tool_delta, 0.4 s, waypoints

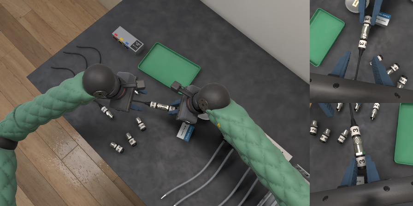R 51 925 310, -48 86 15, 25 -3 97, 19. L -56 889 329, 49 87 5, -24 19 -95, 47. Camera 1031, -1 94 34, 100 1 0

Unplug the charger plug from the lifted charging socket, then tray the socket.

R501501498500500500481 L500500500
